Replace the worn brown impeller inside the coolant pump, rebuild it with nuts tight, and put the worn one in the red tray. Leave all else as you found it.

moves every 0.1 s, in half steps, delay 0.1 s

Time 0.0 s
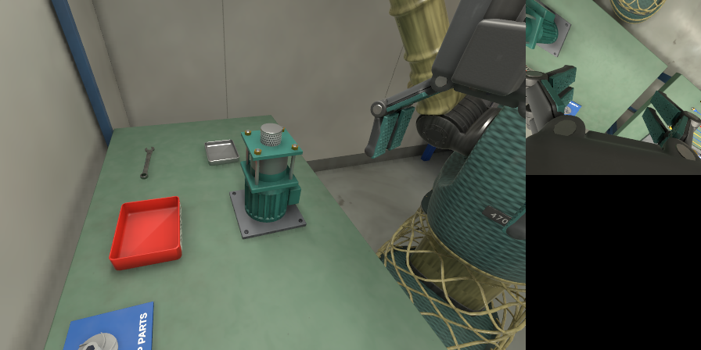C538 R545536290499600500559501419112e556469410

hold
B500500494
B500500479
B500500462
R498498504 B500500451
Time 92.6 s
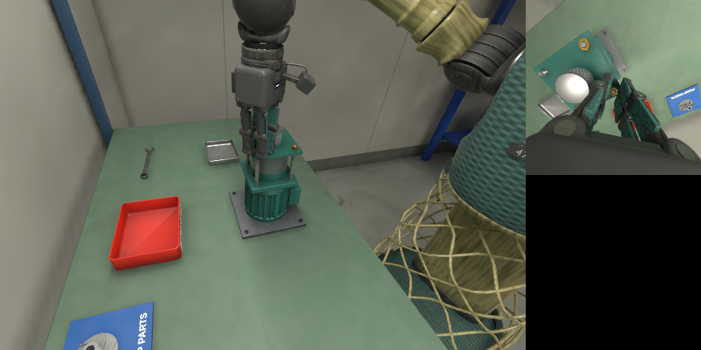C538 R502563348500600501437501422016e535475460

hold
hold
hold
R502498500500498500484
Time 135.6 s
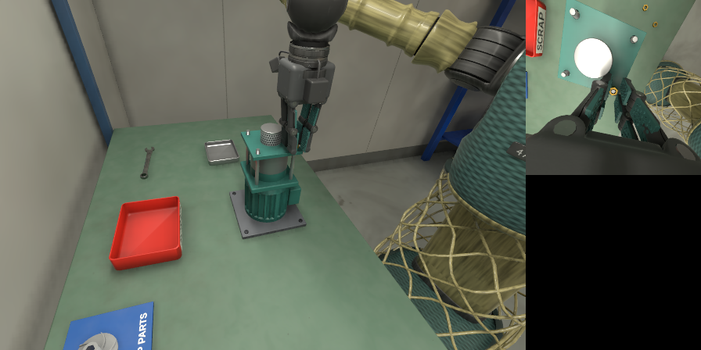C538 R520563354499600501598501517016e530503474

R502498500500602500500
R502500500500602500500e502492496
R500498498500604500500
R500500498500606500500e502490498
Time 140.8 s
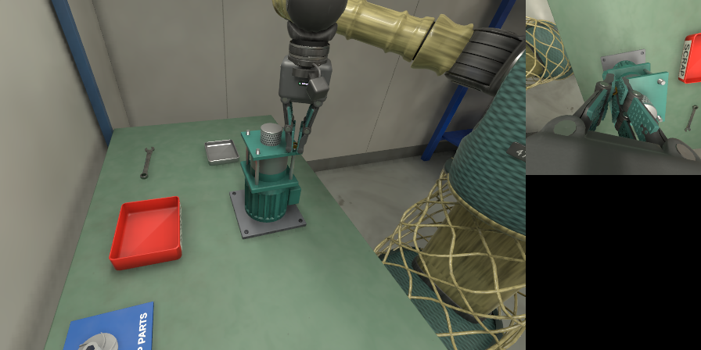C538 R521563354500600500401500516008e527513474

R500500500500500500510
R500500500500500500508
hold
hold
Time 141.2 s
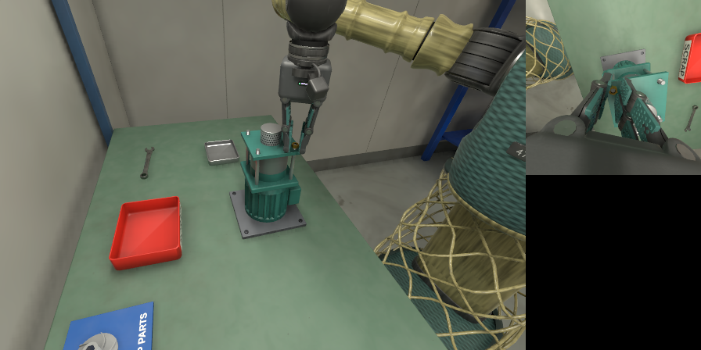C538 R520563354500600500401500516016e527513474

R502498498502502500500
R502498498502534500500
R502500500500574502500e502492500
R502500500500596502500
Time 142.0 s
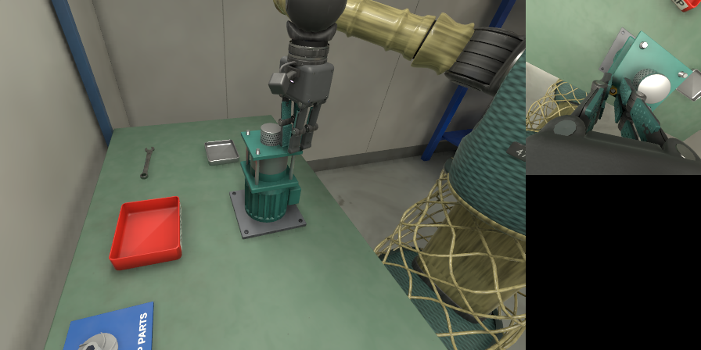C538 R521563354500600501463499593016e528509474

R500498500500602502500e502494502
R500500500500602500500
R500500498500602500500e502490500
R502498498500602502500
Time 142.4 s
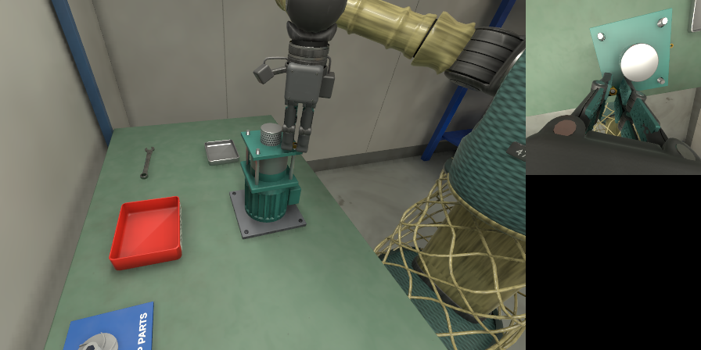C538 R521563354500600501537499593016e528507474

R502500498500602500500e502490498
R502498500500602500500
R500498500500602500500e504488500
R500498500500602500500
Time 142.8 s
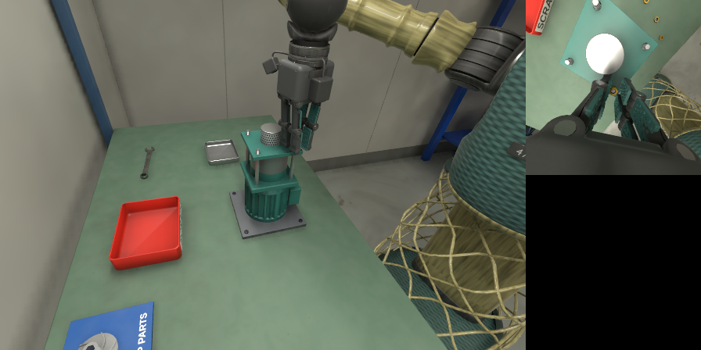C538 R521563354500600501591500542016e529504474

R500500498500602500500e504486502
R500498498500602502500e502488500
R502500500500602500500
R502500500500602500500e504486500
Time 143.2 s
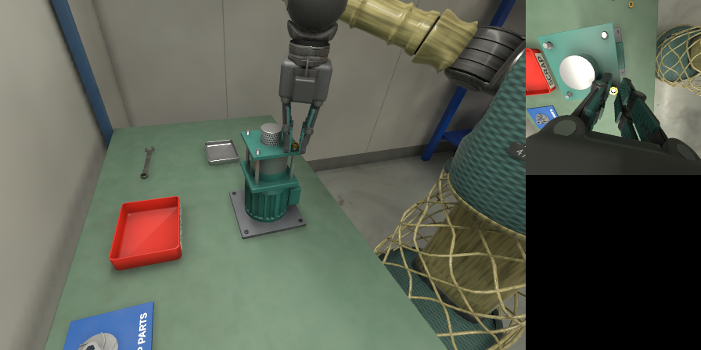C538 R521563354500600500595500468016e530501474

R500500500500602500500
R500500498500602500500e504488498
R500498500500598500500
R502498500500566500500
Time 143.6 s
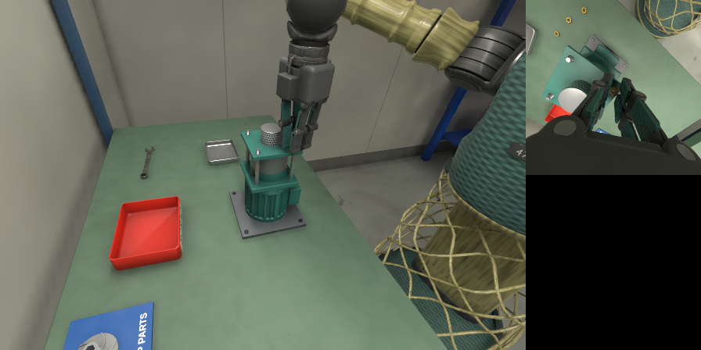C538 R520563354500600500547500412016e531498474

R502498500500528500500
hold
hold
R500500500500500500484
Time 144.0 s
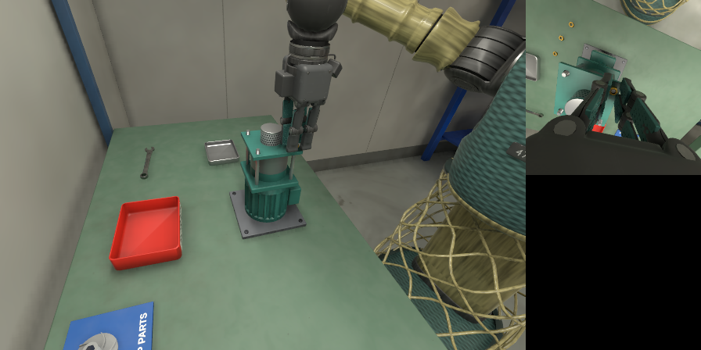C538 R521563354500600500536500407016e531497474

hold
hold
hold
R500498500500496500500e498506500
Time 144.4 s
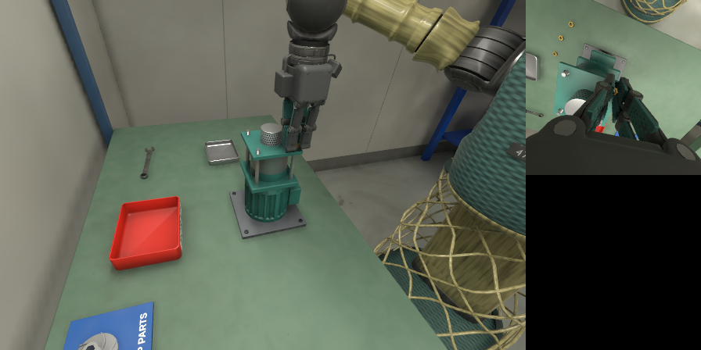C538 R521563354500600500535500407008e531497474

R500498500502464500500e494514499
R500498500500426500500
R500498500500404500500
R500498500500398500500e496514500
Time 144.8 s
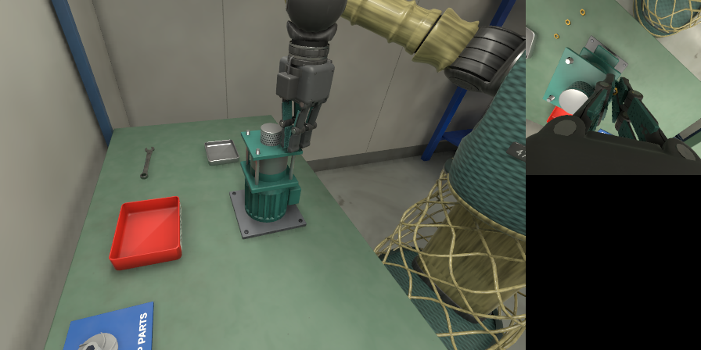C538 R521563354500600500573500432008e531499474

R500498500500396500500
R500498500500396500500e496514500
R500498500500396500500
R500498500500396500500e496516500
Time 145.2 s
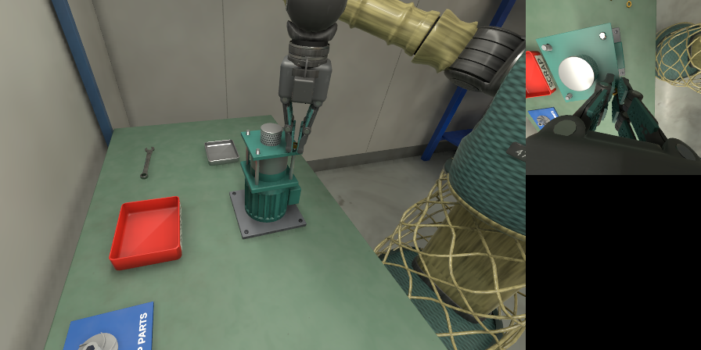C538 R521563354500600501600500503008e530502474

R500498500500396500500
R500498500500398500500e496514500
R500498500500398500500
R500498500500396500500e496514500
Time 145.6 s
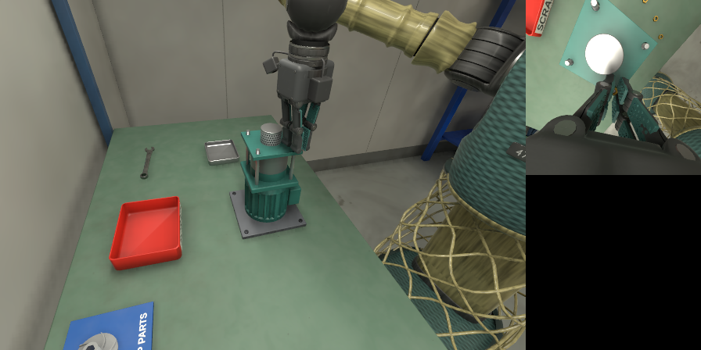C538 R521563354500600501570499572008e529505474

R500498500500396500500
R500498500500396500500e496516498
R500498500500398500500
R500498500500396500500e498510502
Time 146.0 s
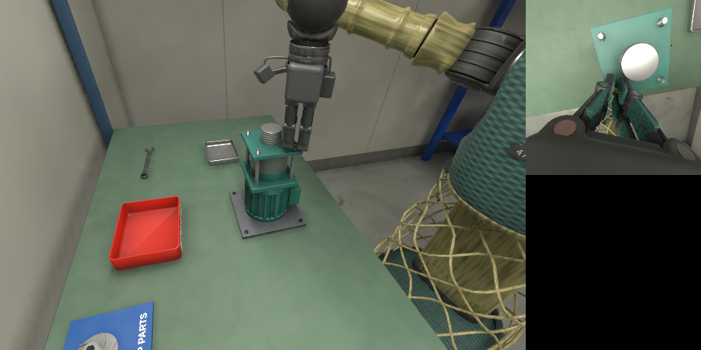C538 R521563354500600501500499600008e528508474

R500498500500396500500
R500498500500398500500e496516498
R500498500500396500500
R500496500500404500500
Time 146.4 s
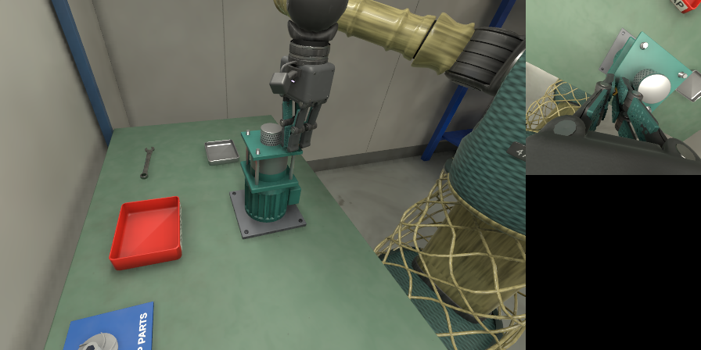C538 R521563354500600501430499571008e528511474

R500486500500440500500e500502498
R502478500500478500500
R502486498
R502494498
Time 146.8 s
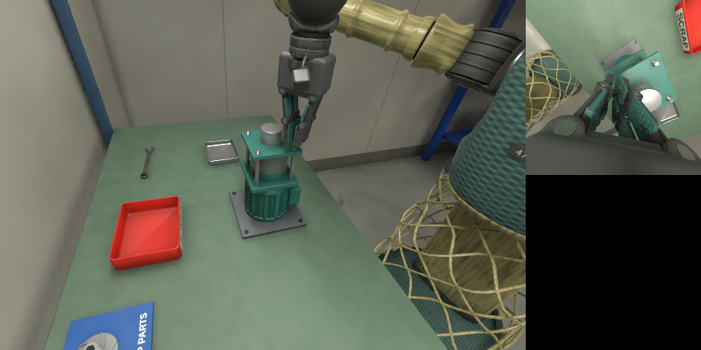C538 R521560354499600500414499550008e528510474

hold
R500500500
hold
hold
R500474502500508500500
